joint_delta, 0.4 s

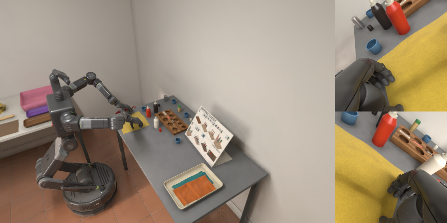R joints 96 34 -119 102 41 -50 94, 541 -118 21, 3 9 -100, 100 3 3, 46, tips 15 17 124, 21 77 125, 4 77 125, -13 78 121, -28 79 110. L joints 99 30 -123 101 43 -48 97, 540 99 21, 2 -10 -100, -100 4 -3, 46, tips 15 -17 124, 21 -77 126, 4 -77 126, -13 -77 122, -28 -80 109. Torso joints 268. Base. Camera 59 -1609 1281, 39 71 -58, 87 -49 -2

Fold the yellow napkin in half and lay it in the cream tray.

R491498500494491503503499t500501500i500500500m501500500r500499500l500499500 L494496495494491505508499t500500500i500501500m500500500r500501500l500500500 B500500500
